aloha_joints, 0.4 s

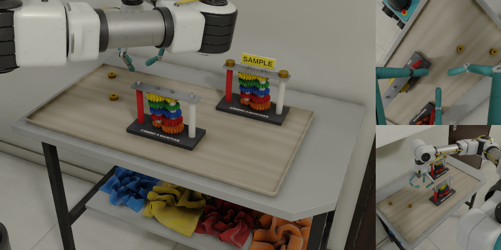R joints 85 37 -83 114 84 -95 60, 550 -90 135, -1 0 -100, 96 27 -1, 48, tips 0 -31 169, 26 15 168, -26 15 169. Torso joints 289. Base. Camera -379 -822 739, 71 43 -55, 52 -85 0
[1.484, 0.642, -1.441, 1.986, 1.460, -1.656, 1.053, 0.28, 0.000, -0.031, 0.169, 0.026, 0.015, 0.168, -0.026, 0.015, 0.169, 0.289, 0.000, 0.000, 0.000]

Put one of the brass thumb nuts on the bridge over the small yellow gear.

[1.399, 0.432, -1.544, 1.804, 1.322, -1.544, 0.965, 0.28, 0.000, -0.031, 0.169, 0.026, 0.016, 0.169, -0.026, 0.015, 0.169, 0.289, 0.000, 0.000, 0.000]
